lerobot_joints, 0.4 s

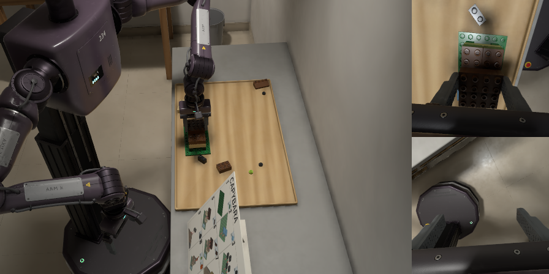R joints 54 77 -85 124 -68 -23 132, 306 -298 113, 0 0 -100, 0 -100 0, 110. L joints 81 53 -117 119 -62 -21 -92, 333 209 93, 0 0 -100, -89 -45 0, 63. Torso joints 825. Base. Camera 824 -846 1286, -27 63 -73, 93 37 -3
{"right_j1.pos": 54.3, "right_j2.pos": 77.0, "right_j3.pos": -85.2, "right_j4.pos": 123.9, "right_j5.pos": -68.4, "right_j6.pos": -22.7, "right_j7.pos": 132.2, "right_grip.pos": 100, "left_j1.pos": 81.3, "left_j2.pos": 53.3, "left_j3.pos": -117.4, "left_j4.pos": 118.8, "left_j5.pos": -61.5, "left_j6.pos": -20.6, "left_j7.pos": -91.8, "left_grip.pos": 57, "t1.pos": 825.4, "forward.pos": 0.0, "left.pos": 0.0, "turn_left.pos": 0.0}

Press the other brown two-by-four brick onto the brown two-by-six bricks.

{"right_j1.pos": 54.4, "right_j2.pos": 76.8, "right_j3.pos": -85.1, "right_j4.pos": 123.7, "right_j5.pos": -68.6, "right_j6.pos": -22.6, "right_j7.pos": 132.3, "right_grip.pos": 100, "left_j1.pos": 80.1, "left_j2.pos": 52.7, "left_j3.pos": -117.7, "left_j4.pos": 117.4, "left_j5.pos": -60.1, "left_j6.pos": -21.1, "left_j7.pos": -92.9, "left_grip.pos": 48, "t1.pos": 825.1, "forward.pos": 0.1, "left.pos": 0.0, "turn_left.pos": 0.0}
